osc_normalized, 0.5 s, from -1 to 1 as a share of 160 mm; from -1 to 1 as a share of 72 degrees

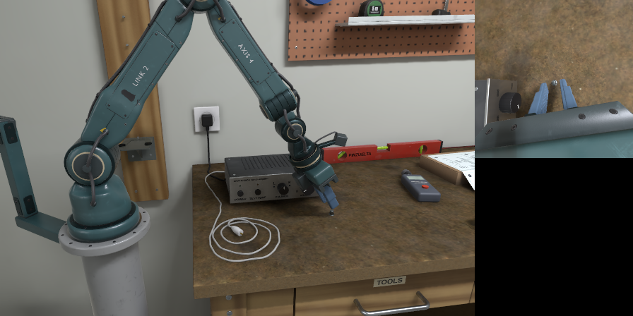R 331 -380 903, 37 -34 -87, -67 -74 0, 24. Camera -396 -538 1271, 82 46 -34, 48 -88 -3

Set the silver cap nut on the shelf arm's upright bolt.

[0.034, -0.016, -0.078, 0.000, 0.000, 0.000, 0.56]
